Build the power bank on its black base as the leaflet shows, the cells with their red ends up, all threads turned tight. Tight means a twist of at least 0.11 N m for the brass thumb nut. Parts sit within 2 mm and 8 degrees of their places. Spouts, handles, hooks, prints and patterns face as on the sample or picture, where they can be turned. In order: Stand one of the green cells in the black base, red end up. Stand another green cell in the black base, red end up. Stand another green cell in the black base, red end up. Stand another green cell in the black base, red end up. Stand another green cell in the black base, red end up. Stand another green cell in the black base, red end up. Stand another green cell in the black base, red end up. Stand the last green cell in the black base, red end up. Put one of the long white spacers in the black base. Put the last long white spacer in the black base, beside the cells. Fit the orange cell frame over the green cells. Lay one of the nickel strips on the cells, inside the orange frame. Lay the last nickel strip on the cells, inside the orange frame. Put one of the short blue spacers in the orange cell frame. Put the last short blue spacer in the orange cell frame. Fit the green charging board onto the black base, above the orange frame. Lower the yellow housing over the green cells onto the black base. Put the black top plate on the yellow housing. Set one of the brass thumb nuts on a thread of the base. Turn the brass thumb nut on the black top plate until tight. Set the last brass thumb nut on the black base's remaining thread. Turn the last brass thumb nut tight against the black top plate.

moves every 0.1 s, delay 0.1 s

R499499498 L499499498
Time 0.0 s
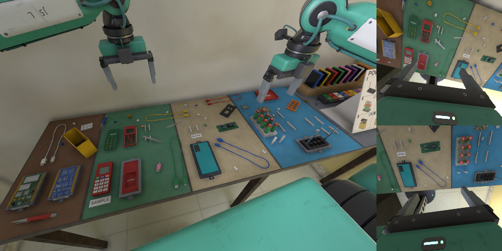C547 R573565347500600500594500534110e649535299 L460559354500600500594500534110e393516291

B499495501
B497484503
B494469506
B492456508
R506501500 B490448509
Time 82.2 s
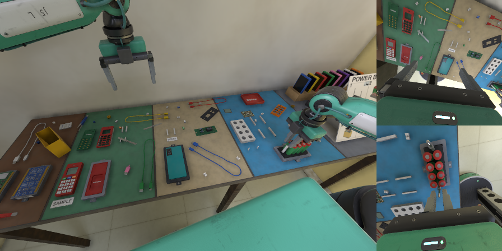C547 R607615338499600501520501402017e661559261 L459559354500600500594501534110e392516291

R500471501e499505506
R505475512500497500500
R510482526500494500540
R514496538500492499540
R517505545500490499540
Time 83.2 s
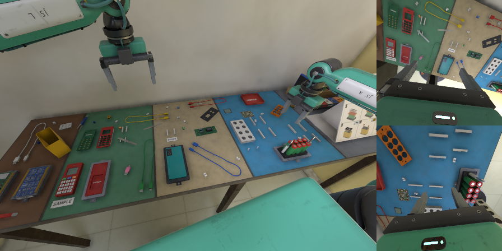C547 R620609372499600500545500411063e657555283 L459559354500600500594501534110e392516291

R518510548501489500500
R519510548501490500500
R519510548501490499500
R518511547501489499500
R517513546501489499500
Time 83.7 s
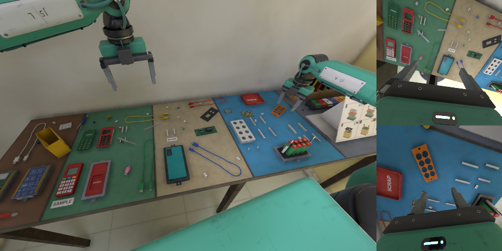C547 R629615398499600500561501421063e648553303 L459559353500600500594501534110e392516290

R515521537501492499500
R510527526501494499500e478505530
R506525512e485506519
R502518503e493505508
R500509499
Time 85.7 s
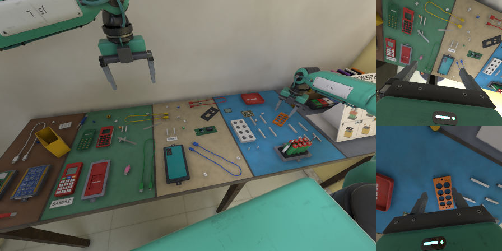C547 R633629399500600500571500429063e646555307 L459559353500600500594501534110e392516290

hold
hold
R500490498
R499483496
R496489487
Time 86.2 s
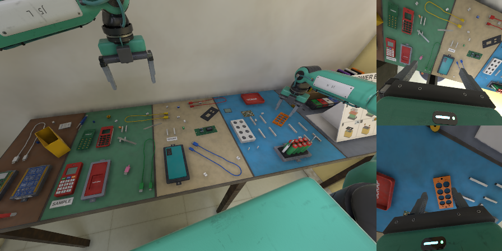C547 R634627398500600500571500429063e646554307 L459559353500600500594501534110e392516290

R493500479500501500500
R495508483
R498510493
hold
R499501500
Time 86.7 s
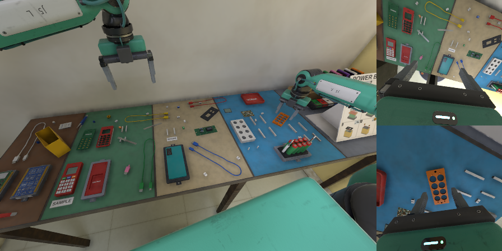C547 R632629393500600500570500429063e649555302 L459558353500600500594500534110e392516290

hold
hold
hold
hold
R500507499
R499516499500499500500
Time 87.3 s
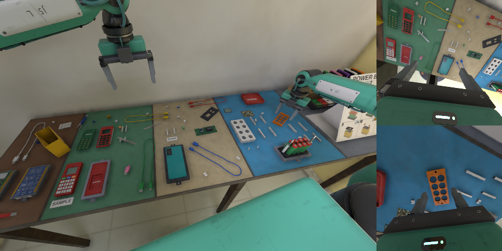C547 R632629393500600500570500429063e649555302 L459558353500600500594501534110e392516290

R499516499
R499510499
R499504498
hold
hold
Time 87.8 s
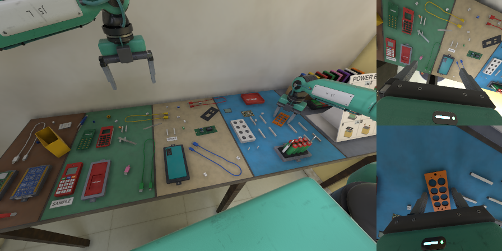C547 R632636393500600500571500429063e648556303 L459559353500600500594501534110e392516290

R500499499500500500495
hold
R499498499501500500495
R499498499501500500495
R499499499500500500495
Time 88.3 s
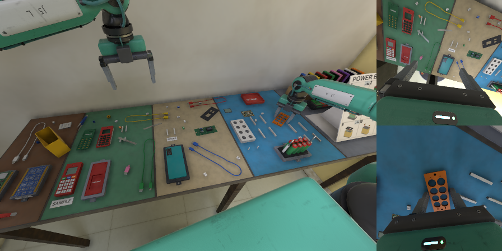C547 R632636393500600500571500429056e648556303 L459558353500600500594500534110e392516290

R499499499500500500495
R499498499500500500495
R500498499500500500495
hold
R499499499500500500495
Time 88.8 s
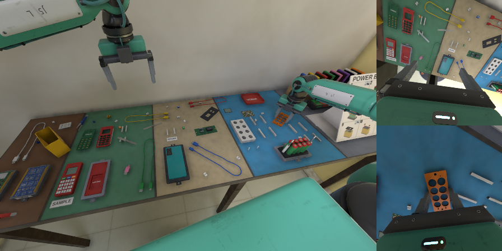C547 R632636393500600500571500429048e648556304 L459559353500600500594501534110e392516290

hold
hold
hold
R500488498
R500476498
R499462496500501500500
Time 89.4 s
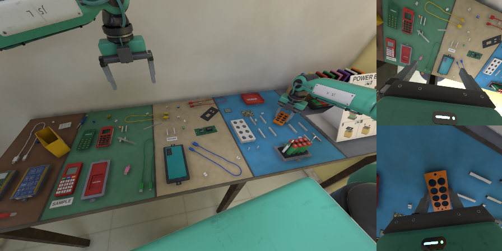C547 R632633393500600500571500429048e648555303 L459559353500600500594501534110e392516290

R498455490500503500500
R495460476500507500500
R492469461500512500500
R490477452500515500500
R488481449500516500500
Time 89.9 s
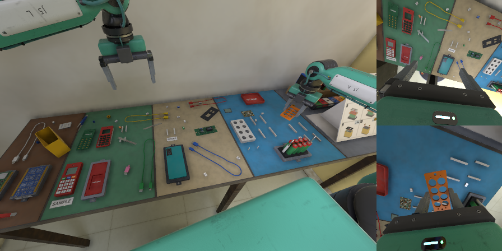C547 R629614381500600501561501421048e653554292 L459559353500600500594500534110e392516290

R488483448499516500500e511506462 Le501501502
R488483449499516501500
R488484449499516501500
R489486448499516500500
R489490452500515500500
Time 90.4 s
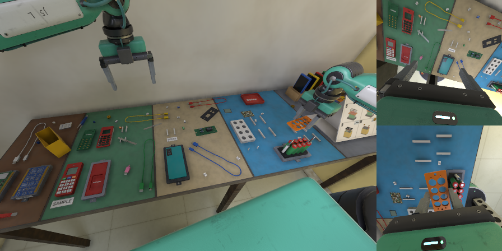C547 R623606354500600501535501406048e659558270 L459559354500600500594501534110e392516291

R490497459500513500500e502506469
R494506475499508501500e500507483
R497512490e500501494
R499509498e500498500
hold
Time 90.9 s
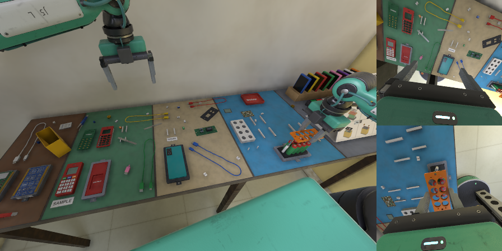C547 R620607341499600500520501402048e661560257 L459559354500600500594501534110e392516291

hold
hold
R500502498
R500506498
R500506498
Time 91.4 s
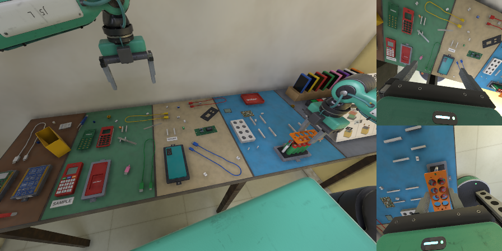C547 R621608341499600501520501402048e661560256 L459559354500600500594500534110e392516291

R499505499
R499506499
R499507499
R500504499
R501501499
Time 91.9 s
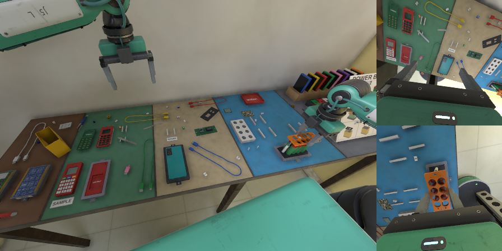C547 R621612341499600500520501402048e661559256 L459559354500600500594501534110e392516291

R499499499
R498499498
R499499499
R501500500
R500499498
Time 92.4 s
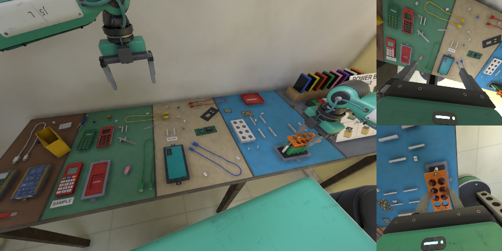C547 R621613341499600501520501402048e661559256 L459559354500600500594501534110e392516291

R499499497
R499499499
R499500500
R500500499500500499500
R500499498
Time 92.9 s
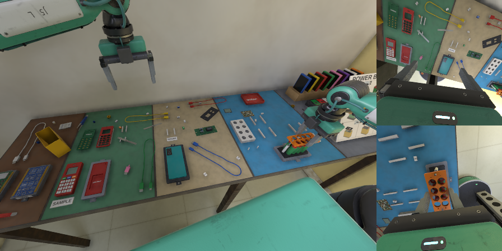C547 R621613341500600500520501402048e661559256 L459559354500600500594501534110e392516291

R500499498
R499499499
hold
R499499499
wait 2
R499505499
R500510499
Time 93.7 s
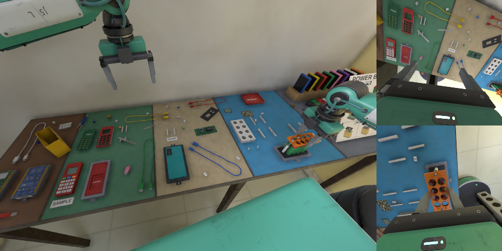C547 R621613341500600500520500402048e661559256 L459559354500600500594501534110e392516291

R500510499e500503501
R499507499
R499505499
R499504499
R499502499
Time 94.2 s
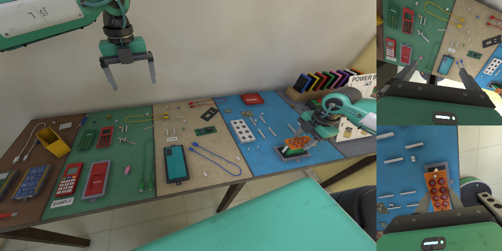C547 R621619341500600500520500402048e661560256 L459559354500600500594501534110e392516291

hold
hold
R500499499500500500510 L499488498
R500497499500500500508 L497478497
R500489498 L488478489500498500500
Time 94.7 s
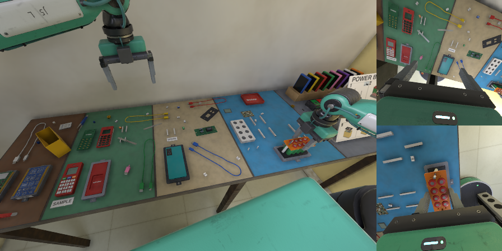C547 R621620341500600500520500402057e661559256 L459558354500600500594501534110e393516291

R499480498 L476487480500497500500
R499474498 L464499472500496500500
R497472499 L458509468500495500500
R492470501e500503509 L458515467500494500500e460509467
R484470503500499500500 L459516467500494500500e463509465
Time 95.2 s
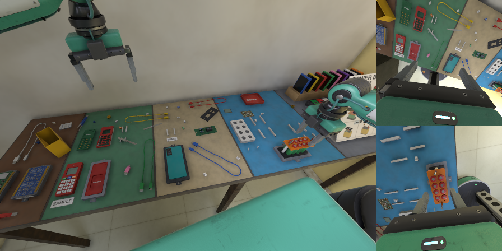C547 R620610341500600500520500402056e661559256 L446554343500600500592500540110e380515280

R470483507500498500500 L459515467500494500500e464511463
R456497509500498500495 L458514467500495500500e466514463
R448504511500497500500 L457515467499495500500e468515461
R448505511500497500495 L457516467499494500500e471516459
R448504511500498500500 L458515467500494500500e474516457
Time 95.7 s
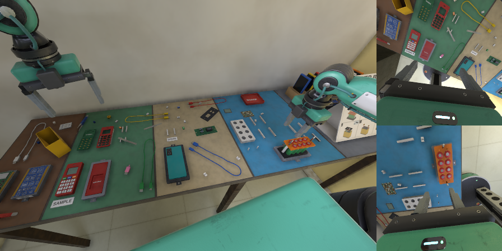C547 R603603345500600500523500403051e660558272 L424562326500600500587500549110e360522260

R449504511500498500495 L459514467500495500500e476518456
R448504511501497500500 L459514467500495500500e479519455
R448504511501497500495 L458516467500494500500e482519453
R448504512 L458516466500494500500
R449504512500498500495 L458515466499495500500
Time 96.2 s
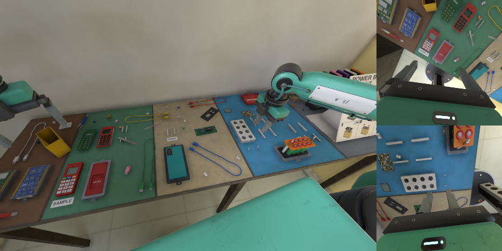C547 R575606352500600501528501404036e651553298 L402571309500600501581500558110e348531234

R449504511500497501500 L458515467499495500500
R449504512500497501495 L459515468500494500500
R449505512 L462516470500495501500
R449504512501498500495e457494543 L467517473500496501500
R449504512501497500500 L479516482500497500500
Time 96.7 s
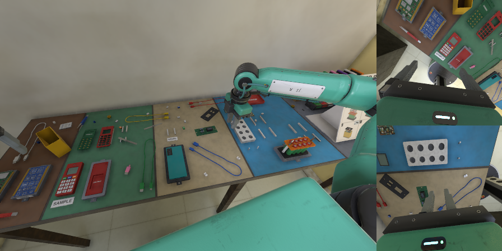C547 R547609359500600500532500405026e633550324 L380580291500600500575500566110e344543208

R449504512500497500495 L491515492
R450505512500498501500 L499509498
R450505512500498501500
R450504512501497501500e450498526 L501499499
R449504512501497500500
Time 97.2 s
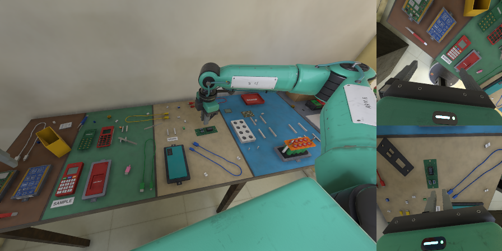C547 R519612365500600500536500407016e609549343 L375586287500600500574500568110e345547200

R449504512501498500500
R449505511500498501497
R450505512500498501497
R450505512500497500500
R450504512501497500500
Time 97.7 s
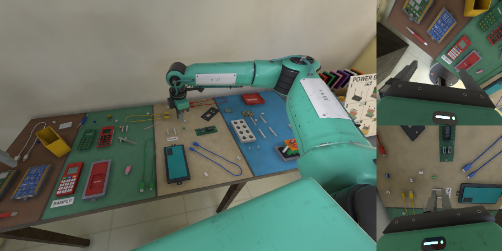C547 R491615372500600500540500409013e582550353 L374586287500600500574500568110e345547200

R449504512501497501500
R450505512
R452509512500498501500
R463519509501498501500
R476527506
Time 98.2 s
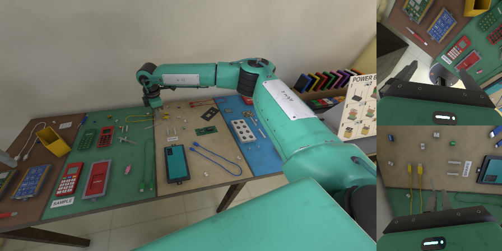C547 R463618378501600500545500410013e553553355 L375586287500600500574500568110e345547200

R490526503501499500500
R498519502
R501510500
hold
hold
